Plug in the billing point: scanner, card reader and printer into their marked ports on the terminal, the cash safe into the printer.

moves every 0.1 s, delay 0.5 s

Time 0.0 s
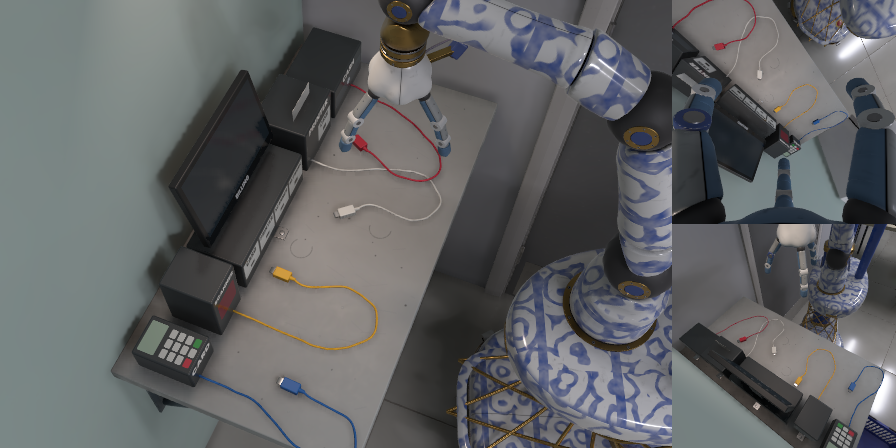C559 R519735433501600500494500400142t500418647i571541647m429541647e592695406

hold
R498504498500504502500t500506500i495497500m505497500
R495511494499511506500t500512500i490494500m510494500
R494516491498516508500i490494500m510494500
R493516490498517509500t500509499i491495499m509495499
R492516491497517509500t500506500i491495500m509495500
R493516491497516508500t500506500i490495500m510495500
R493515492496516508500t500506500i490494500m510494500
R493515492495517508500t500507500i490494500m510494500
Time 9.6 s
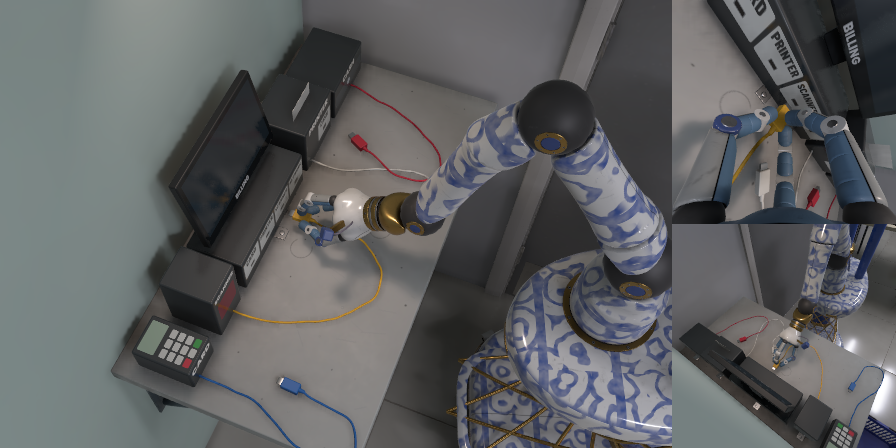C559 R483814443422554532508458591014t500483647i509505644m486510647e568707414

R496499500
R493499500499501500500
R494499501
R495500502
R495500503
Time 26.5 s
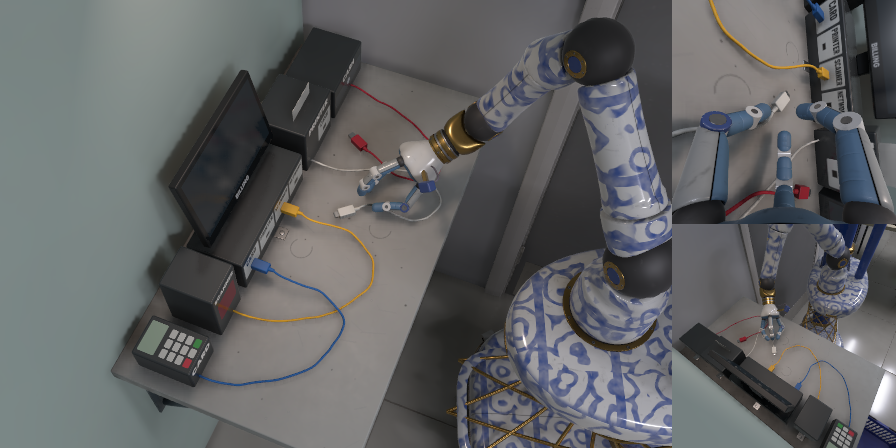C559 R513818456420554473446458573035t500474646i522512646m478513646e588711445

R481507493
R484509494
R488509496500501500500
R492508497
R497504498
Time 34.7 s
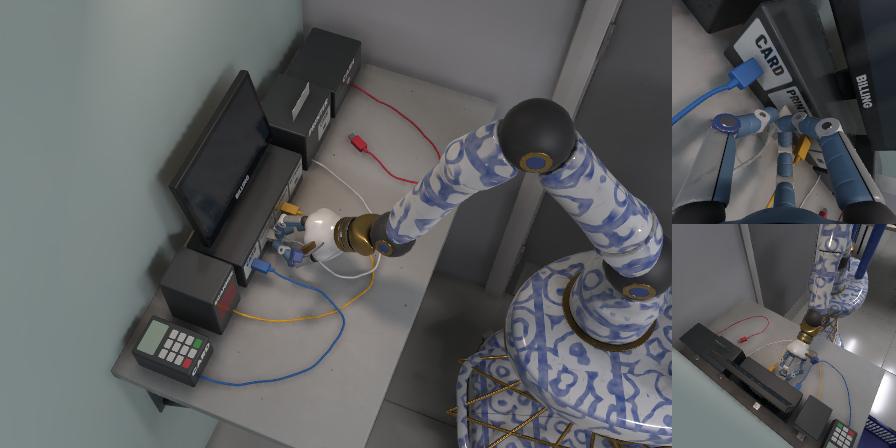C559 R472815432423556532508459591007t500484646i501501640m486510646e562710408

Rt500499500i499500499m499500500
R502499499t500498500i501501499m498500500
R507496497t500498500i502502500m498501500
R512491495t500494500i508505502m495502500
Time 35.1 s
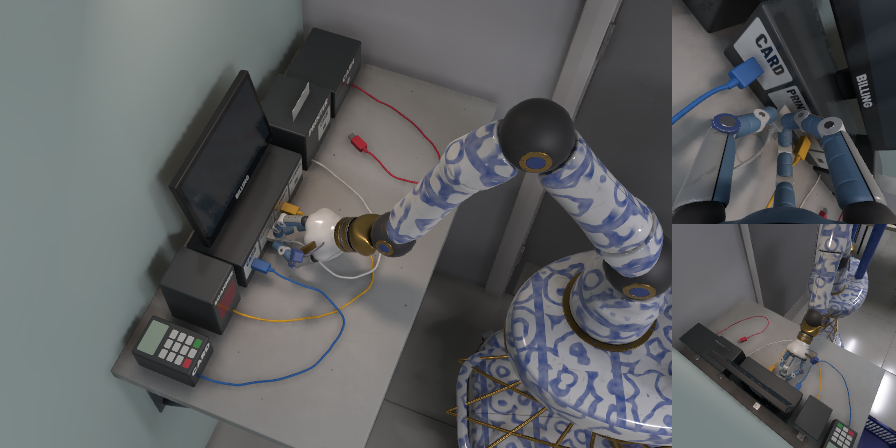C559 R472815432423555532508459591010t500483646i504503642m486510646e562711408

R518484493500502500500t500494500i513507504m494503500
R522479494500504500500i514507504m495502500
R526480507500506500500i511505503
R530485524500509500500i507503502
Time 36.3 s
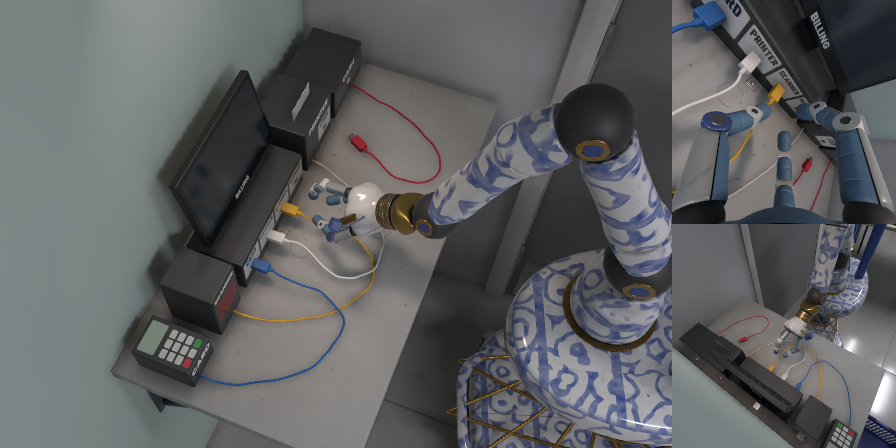C559 R493805444429555544524460588035t500474647i521512646m478513647e578700406

R521517535500509500500
R516521527500508500500
R510520518501505500500
R507516512501503500500
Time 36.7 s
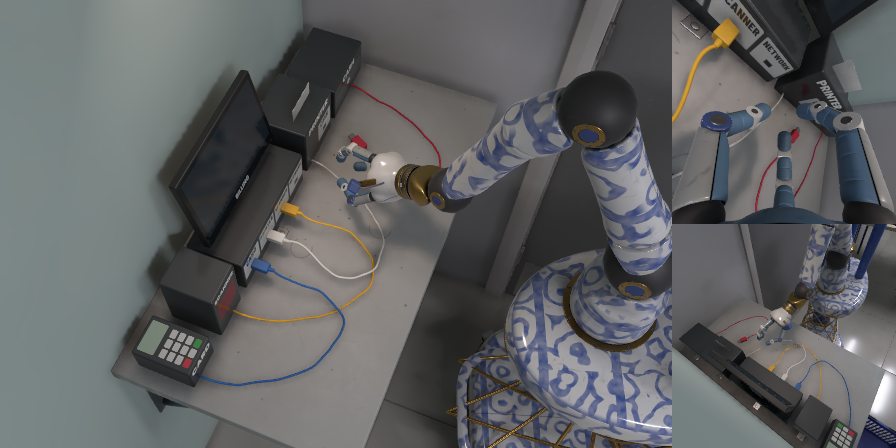C559 R505806464437554556538459583035t500474647i522512646m478513647e579700412

R504509506
R501503501
hold
hold
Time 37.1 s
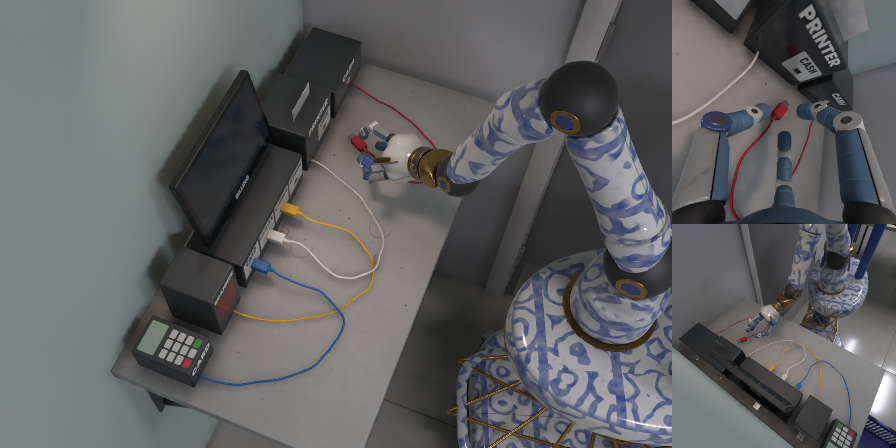C559 R514813480446555564548458577035t500474647i522513646m478513647e575705419

R495502506
R490505513500501500500
R488508515
R490509512
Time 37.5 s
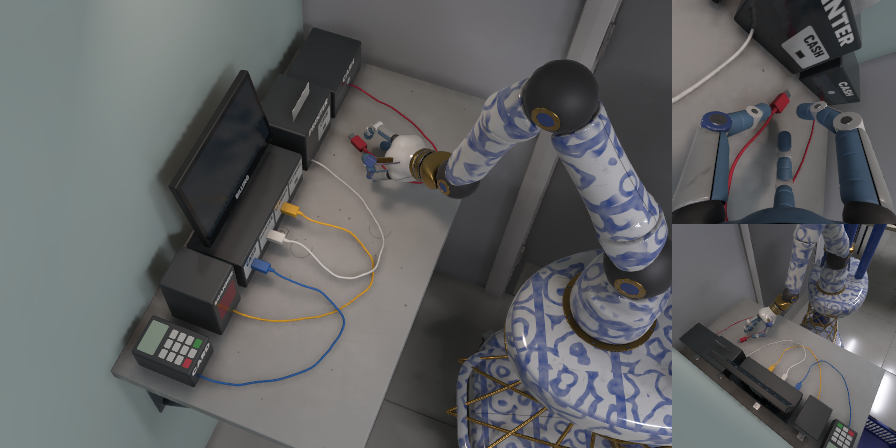C559 R516818483447554566550458575035t500474647i522512646m478513647e571708422

R493509509
R495507505
R498504502
hold
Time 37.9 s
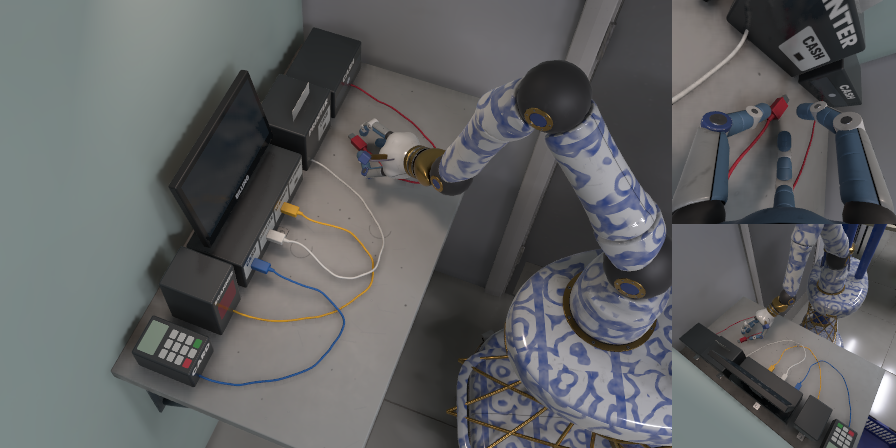C559 R513819487448554566551458575035t500474647i522512646m478513647e569709424

R500500500
hold
Rt500503500i498499500m502498500
R500501501t500508500i493496500m507495500
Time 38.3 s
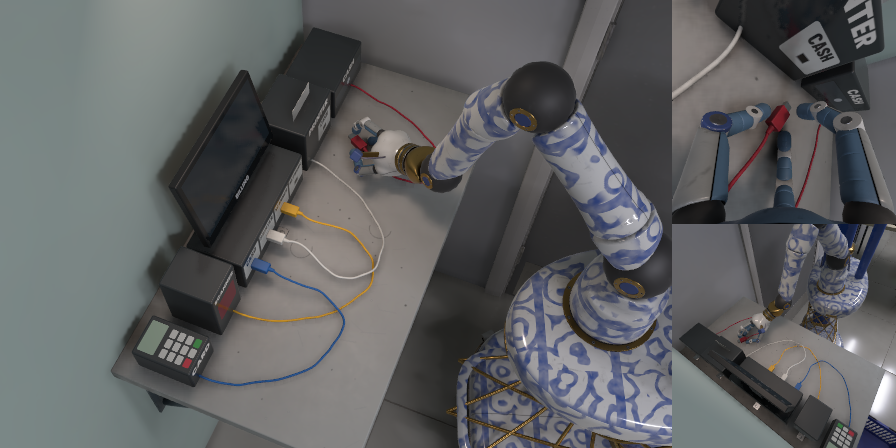C559 R510823490448554566551458575035t500474647i522512646m478513647e566714427

R499503501t500502500i499499500m501499500
Rt500504499i494497498m506496498
R500502500t500503500i497499500m503498500
Ri497498501
Rt500498501i498499501m498501501
R500502501t500499500i501500500m501499500
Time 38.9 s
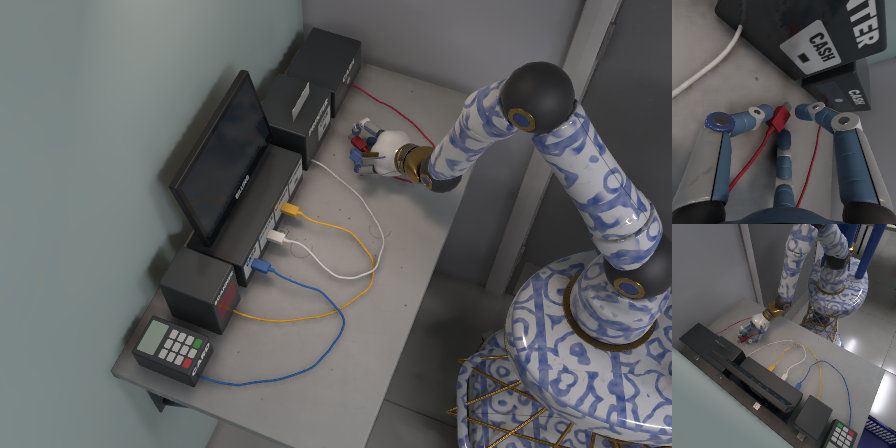C559 R510824490448554566551458575027t500479647i519511646m481511647e565714427

Rt500503499i496498498m505496498
R500502500t500504499i496498497m506495497
hold
hold
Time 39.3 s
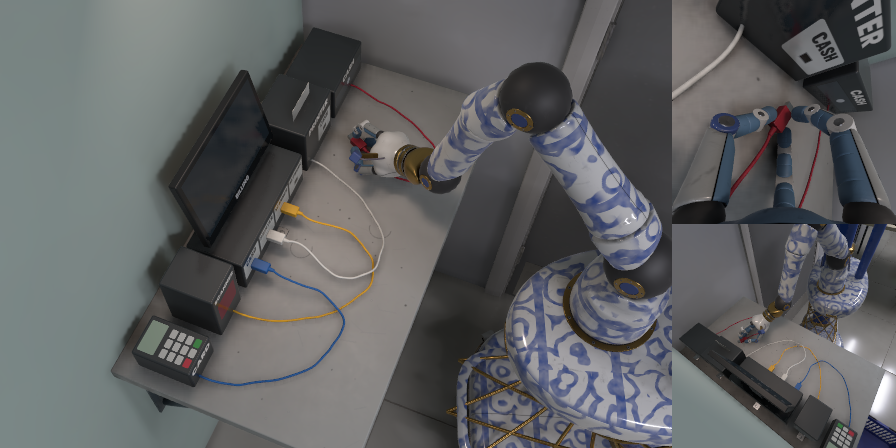C559 R510824490448554566551458575021t500482646i516509647m484510647e565715428

R501500501t500504499i497498499m506494497
R501499501t500507497i494496497m509491494
R500498500i494496497m510491494
R500495500t500506498i498499500m506493497
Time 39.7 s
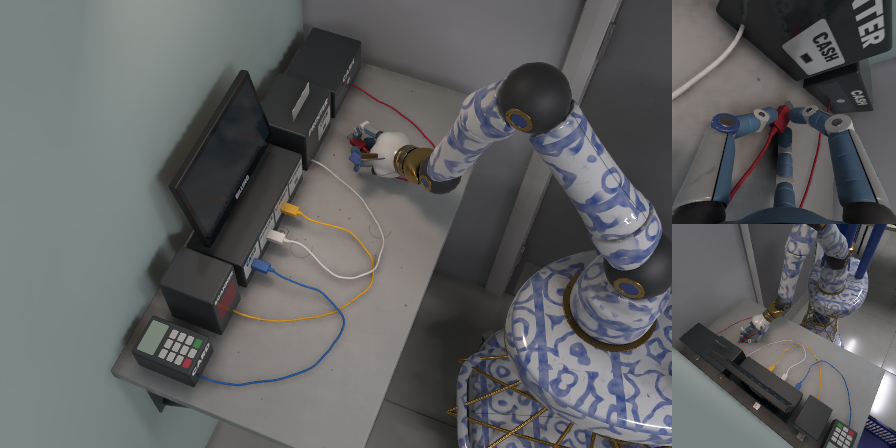C559 R510824490448554566551458575017t500483646i512507645m485510646e565715428

R500491500t500503499i504502503m502494499
R500488500500499500500m501494499
R500487500500494500500m502493498
R500488501500489500500i501501500
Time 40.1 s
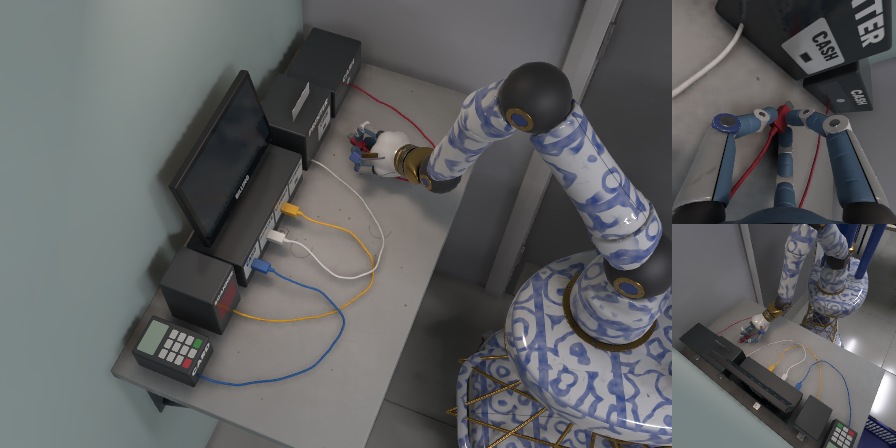C559 R510824490448554566551458575013t500483646i508505642m486510646e565715428

R499489502500485500500t500505498
R498491502500483500500
R497491502500483500500t500506497i498499499m505494497
R496492502499483500500t500507497i497498498m506493496
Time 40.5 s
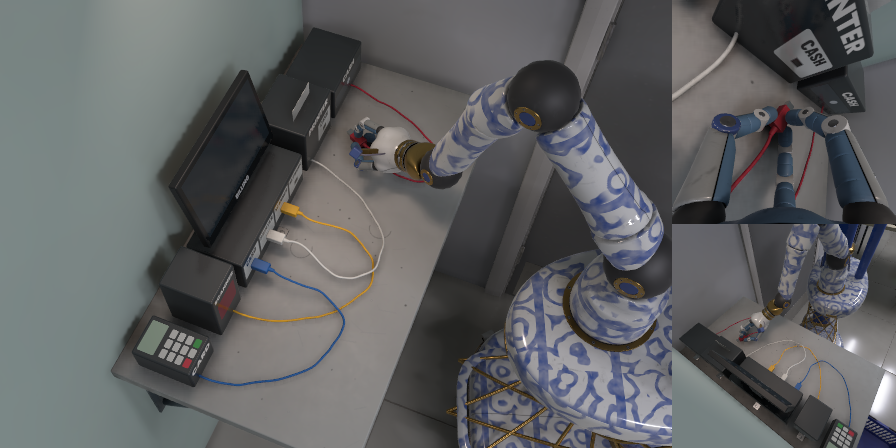C559 R510820490447554565549458576015t500483646i510506644m486510646e567712426

R494495502499482500500t500508497i496498498m507492496
R493498503500483500500t500508497i496498498m508491495
R491502503500489500500t500509496i496498498m509490494
R491505502500495501500
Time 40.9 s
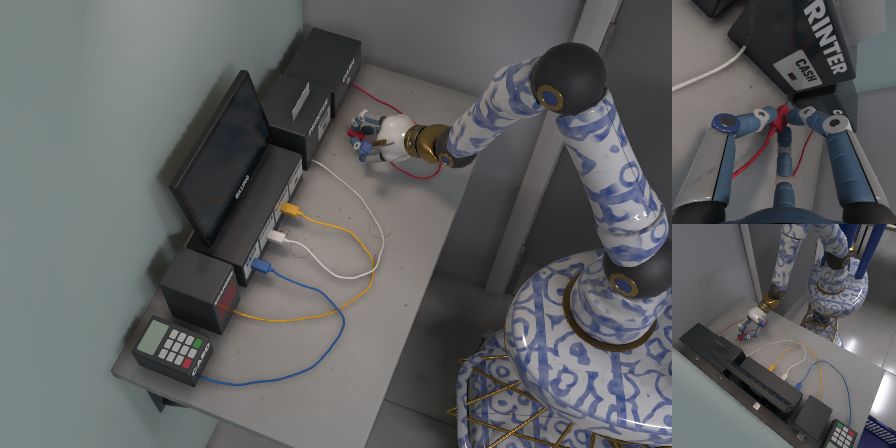C559 R509816491434554552531457585016t500482646i510506644m485509646e575709431

R494504501t500506497i502501501m505492496
R498501500500499500500t500503498i506503503m502494498
hold
hold
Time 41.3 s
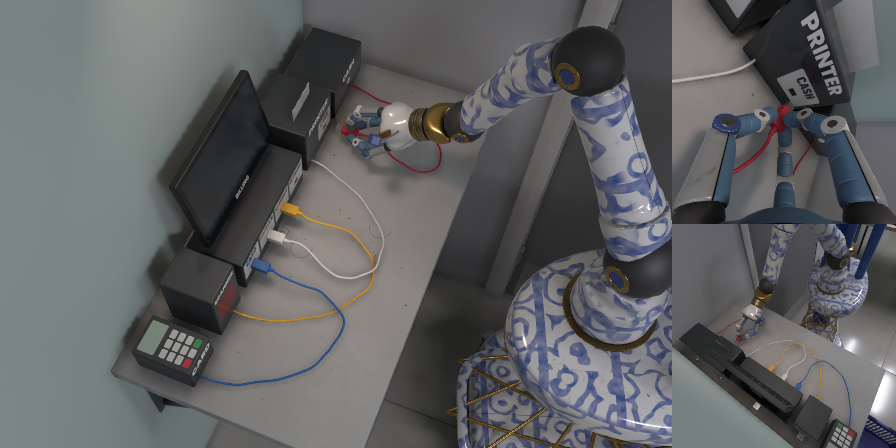C559 R506814491424555534510458590012t500483646i507504642m486510646e583710439

R496500502499500501500
R493501503498500501500
R493501503
R495500502
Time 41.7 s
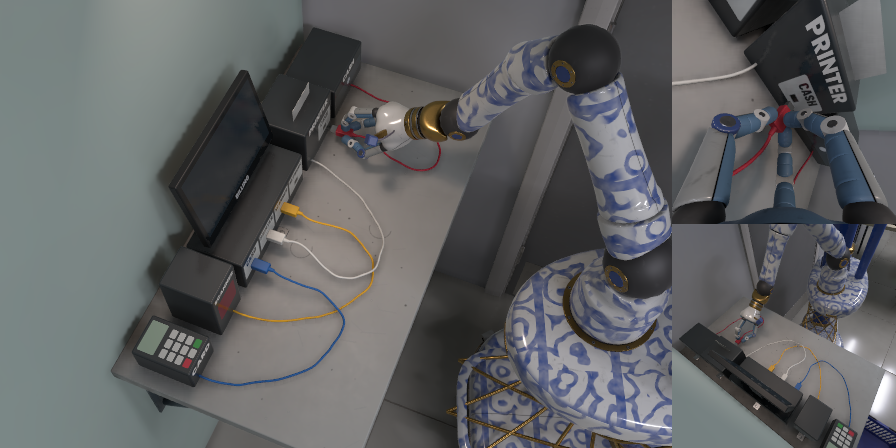C559 R503815491422554532507458590014t500483646i508505643m485510646e583712442

R495499502
R494499503
R496500502
hold
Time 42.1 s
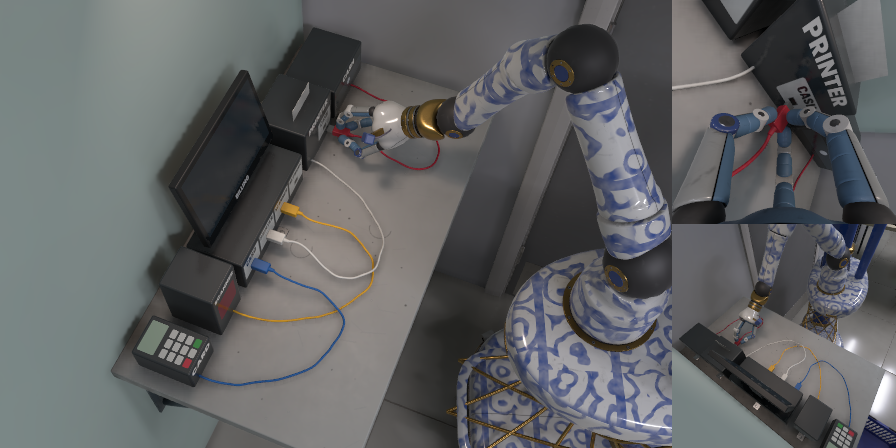C559 R501816492422554531508459591016t500482646i511506644m485509646e583712443

Rt500505499i499500500
Rt500506498i498499499m505494497
R499500500t500508497i495497498m508492496
R498500501t500513494i490494494m514489492
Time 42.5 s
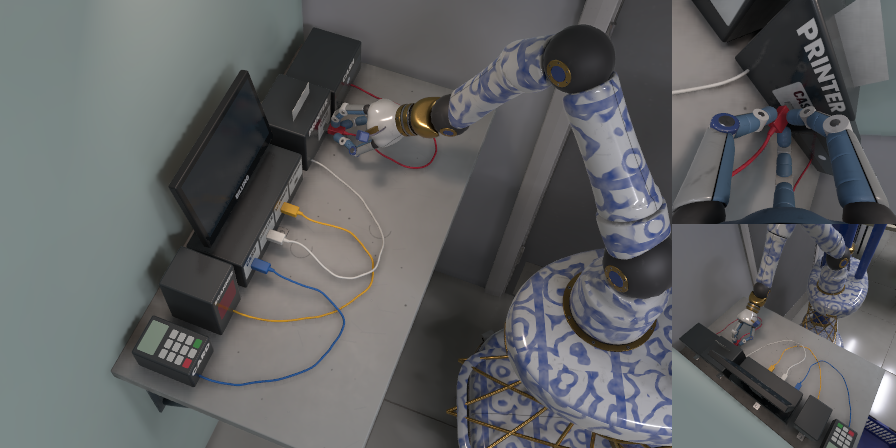C559 R499815493422554531508459591016t500482646i511506644m484509646e582713444

R496500501t500517492i487492491m519486488
R496500501t500517491i488493492m520485487
R496500502i493496495
R495500502m519483487
R495500502i494497496
R494501502
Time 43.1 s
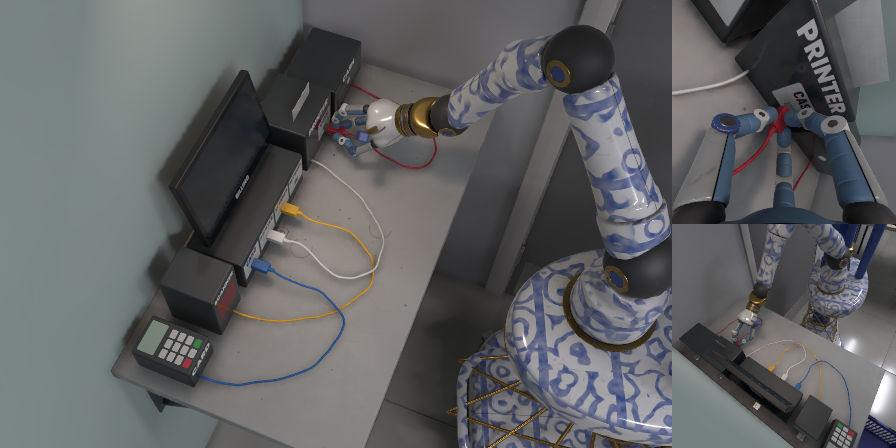C559 R499816493422554531508459591012t500483646i506504642m485509646e582714444

R493501502
R493501502
R493500502
hold
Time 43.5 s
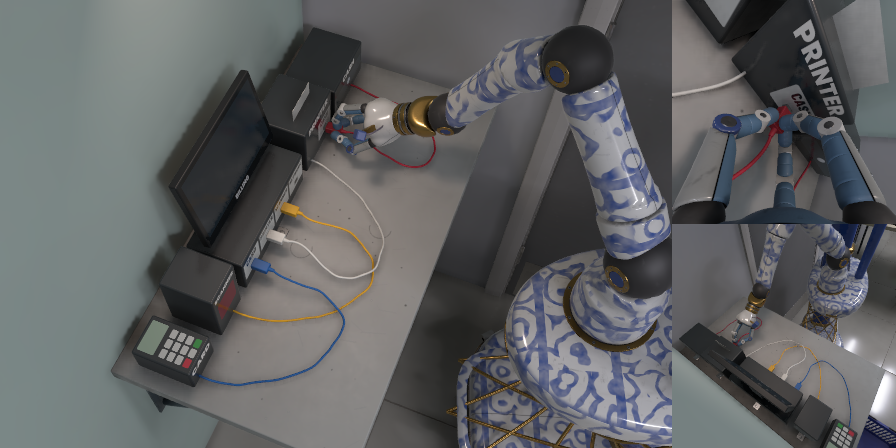C559 R498815494422554531508459591008t500485645i502501639m486510646e581714444

hold
R497500501t500515493i496499499m518484488
R499500500t500513493i498500499m516485489
R501500500t500512494i499500500m514486490
